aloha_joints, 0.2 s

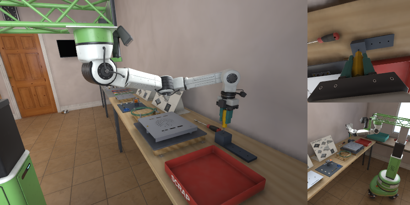R joints -20 69 66 65 -61 -103 141, 907 -135 140, -2 2 -100, 2 -100 -2, 27. Torso joints 456. Base. Camera 290 -669 479, 36 89 -29, 92 -39 -5
[-0.343, 1.209, 1.156, 1.132, -1.058, -1.791, 2.465, 0.28, 0.456, 0.000, 0.000, 0.000]

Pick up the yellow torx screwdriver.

[-0.359, 1.241, 1.147, 1.163, -1.097, -1.814, 2.448, 0.01, 0.456, 0.000, 0.000, 0.000]
